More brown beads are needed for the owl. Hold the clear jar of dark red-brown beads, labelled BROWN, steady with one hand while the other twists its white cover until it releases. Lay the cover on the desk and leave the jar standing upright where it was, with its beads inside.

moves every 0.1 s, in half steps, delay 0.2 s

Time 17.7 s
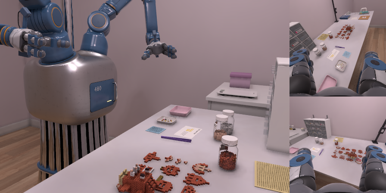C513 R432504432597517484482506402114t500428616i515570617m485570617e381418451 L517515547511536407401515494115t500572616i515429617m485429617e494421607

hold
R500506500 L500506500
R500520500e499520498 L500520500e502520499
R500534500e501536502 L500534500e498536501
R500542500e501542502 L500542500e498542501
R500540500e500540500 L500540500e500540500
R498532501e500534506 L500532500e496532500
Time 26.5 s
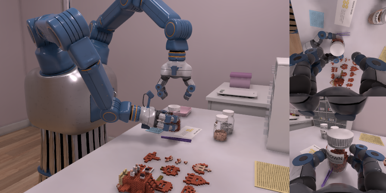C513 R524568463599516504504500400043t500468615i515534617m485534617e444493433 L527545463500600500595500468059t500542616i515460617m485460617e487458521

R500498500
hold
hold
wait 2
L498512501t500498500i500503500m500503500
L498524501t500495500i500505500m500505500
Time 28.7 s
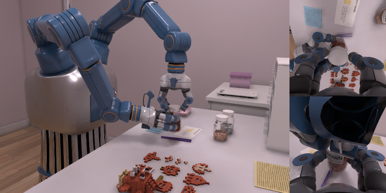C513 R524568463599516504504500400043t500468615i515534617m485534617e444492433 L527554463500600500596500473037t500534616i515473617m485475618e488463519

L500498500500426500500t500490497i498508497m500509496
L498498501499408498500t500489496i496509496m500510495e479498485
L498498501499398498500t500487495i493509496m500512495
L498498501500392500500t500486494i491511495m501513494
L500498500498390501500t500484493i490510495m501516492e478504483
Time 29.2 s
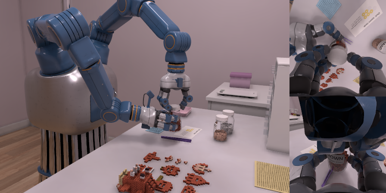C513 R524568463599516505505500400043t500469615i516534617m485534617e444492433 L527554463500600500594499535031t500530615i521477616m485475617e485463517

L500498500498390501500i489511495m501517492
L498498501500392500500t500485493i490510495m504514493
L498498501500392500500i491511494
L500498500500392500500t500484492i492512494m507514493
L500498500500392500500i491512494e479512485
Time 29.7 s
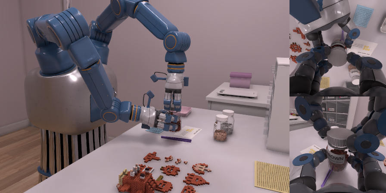C513 R524568463599516504504500400043t500469615i516535617m485534617e444492433 L526554463500600500518500598031t500530615i518477616m482477616e479464513

L500498500500392500500
L498498501500394500500
L498498501500394500500i490512494m508514493
L500498500500392500500
L500498500500392500500m509514493e481516486
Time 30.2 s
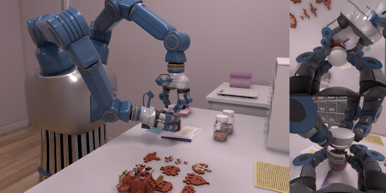C513 R524568463599516504504500400043t500469615i515535617m484534617e444492433 L527554463500600500425500566031t500530615i518477616m482477616e474466509

L498500501500392500500
L498498501500392500500
L498498501499392503500i489512493m510514492
L498500501499392503500e488516492
L498500501500394500500i488512493m511514492
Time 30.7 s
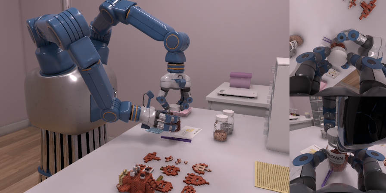C513 R524568463599516504504500400043t500469615i515535617m484534617e444492433 L527554463501600500405501469031t500530615i517477616m482477616e470470506

L498498501500394500500
L498498501498392501500
L500500500498392501500i488512494m512514492e491516493
L500500500500392500500
L498500501500396500500
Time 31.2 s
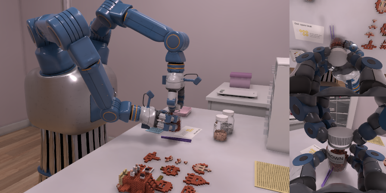C513 R524568463599516504504500400043t500469615i515534617m485534617e444492433 L527554463500600500477500403031t500530615i517477616m482477616e466473504

L500498500498418501500i487512494m513514492
L500498500499444503500
Rt500517493m502483494 L500496500500470500500
L500492500t500485494i486511494m514513493
L498488501t500489496i485508495m514510494
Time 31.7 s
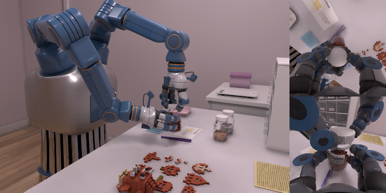C513 R524568463599516504504500400043t500469615i515534617m484534617e444492433 L527554463500600500550500414031t500530614i517476616m483476616e465476503

L498490501m515510494
L500494500
hold
hold
hold
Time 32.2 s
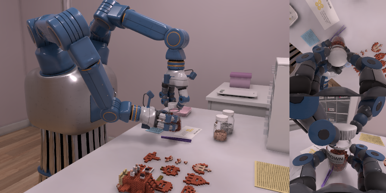C513 R524568463599516504504500400043t500468615i516534617m485534617e444492433 L527552462500600500552500414032t500530615i516476616m483476617e464475503

L499484503e497498497
L502468504
L507454517
L517450536
L529470564
R501500497 L540496585
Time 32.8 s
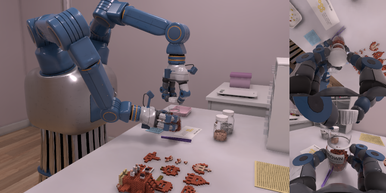C513 R524568463599516504504500400043t500468615i516534617m485534617e444492433 L527546464500600500552500414032t500530615i516476616m483476617e463472503

R508500488500504500500i498483494m500483494 L547512591e524486512
R520500474500506500500 L546522589e529494512
R533498454500508500500 L543532588e538500512
R544498438500512500500t500519491i500483494 L541538587e540504513
R552498426500516500500 L540546585e543510515
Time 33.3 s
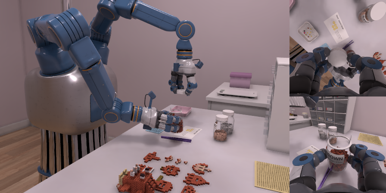C513 R526568460599516501501500400043t500468615i515534617m485534617e444493433 L538545486500600500552500414032t500530615i516476616m483476617e468465507

R557498418500516500500 L540552581e548518517
R561498412500516500500 L538556575e551524518
R559498413500518500500 L533560569e551530518
R557498418500518500500 L526564556e544532516
R555500423500516500500 L520566542e538540512
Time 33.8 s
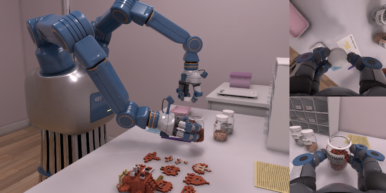C513 R541568439598515488488500401043t500468615i516534617m485534617e447495435 L549558509500600500552500414032t500530615i516476616m483476617e481468512

R546510433500512500500 L513564527
R536522446500510500500 L507560517
R527532465 L503550507500500500500
R518538480498502501500 L501542502
R507536491 L498532501
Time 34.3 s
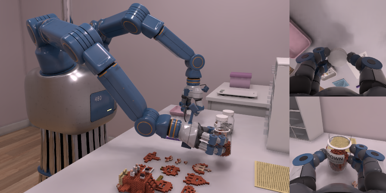C513 R555571419596515476475501403043t500468615i516534617m485534617e453504440 L555576519500600500552500414032t500530615i516476616m483476617e490478515

R503526497 L498524501
R500512500
L498502501
hold
hold
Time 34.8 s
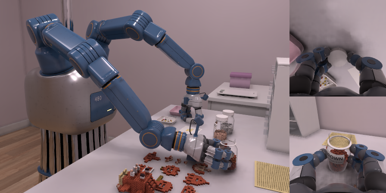C513 R558578416596515475475500403043t500468615i516534617m485534617e455514444 L555585519500600500552500414032t500530615i516476616m483476617e493484516

hold
R500500500t500517493i500484495m500484495 L500502500t500493498i493506498m508507497
R500502500t500508497i500492498m500492498 Lt500499500i499501500m502501500
Rt500494501i500504500m500504500 L500504500t500501500i500499500m500499500
Rt500487501i499509500m500509500 Lt500502500i499499500m500499500
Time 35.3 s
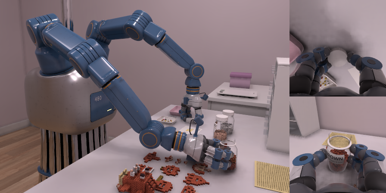C513 R558578416596515475474500403043t500468615i516534617m485534617e455514444 L555585520500600500552500414032t500530615i516476617m483476617e493484516

Rt500486501i499510500m500510500 Lt500502500i499498500m501498500
Rt500489500 Lt500503500i499497500m501497500
Rt500495500i500504500m500504500 Lt500509500i498488500m502488500
R498498501t500499500 L498502501t500512501i497485500m503484500
R489498505 L498492501t500513501i497484500m503484500
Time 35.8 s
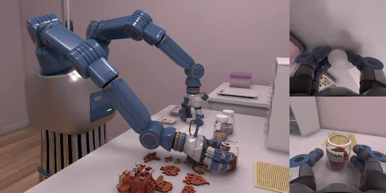C513 R558579416596515475474500403066t500455616i515543617m485543617e455514445 L555585519500600500552500414037t500533615i517473617m482474616e493484516

R474494506 L498480501t500511501i498487500m502486500
R457488511 L498462501t500503501i500496501m501496501
R443482515 L498448501499500498500t500497501i501501501m500501501e484468494
R438472517501496502500 L497440503496500491500t500494500i501504501m499504501
R435464516502492506500 L494434502490500482500
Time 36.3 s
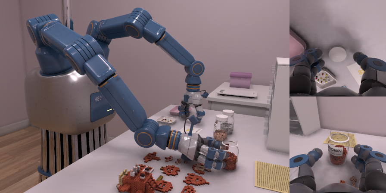C513 R552578418595515475474500403066t500455616i515544617m485543617e452510441 L555580519500600500552500414066t500546616i514458617m485457617e492480516

R439454515501488508500 L494432502486500478500i500502500
R445446514502484510500 L493436505488500477500
R453448513503484512500 L493442505489500479500e468436507
R463454509502484510500 L493450503490500482500
R473464507500488506500 L494464502493500488500
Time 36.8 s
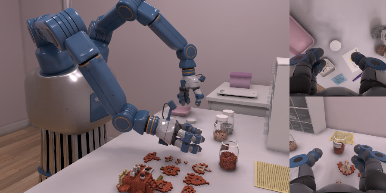C513 R536567422596521483482500402066t500455616i515544617m485543617e442490431 L553563520516598491550484415057t500540616i515461618m485461618e484462516

R481476506500492504500 L494476502496500491500
R491488504 L499488503
R497496499 L500496500
L500500500
hold
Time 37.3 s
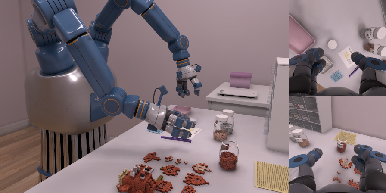C513 R529559424596527492491500400066t500455616i515544617m485543617e436478429 L552554521527595485548473416057t500540616i515461618m485461618e479452518

hold
hold
hold
hold
hold
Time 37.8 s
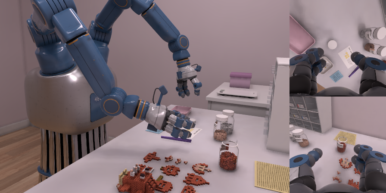C513 R529559424596527492492500400066t500455616i515544617m485543617e436478429 L552554521527595486548474416057t500540616i515461618m485461618e479452518

hold
hold
hold
hold
hold
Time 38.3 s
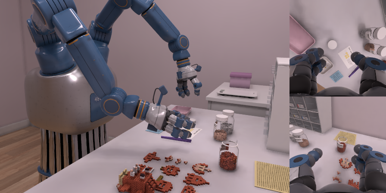C513 R529559424596527492492500400066t500455616i515544617m485543617e436478429 L552554521527595486548474416057t500540616i515461618m485461618e479452518

done
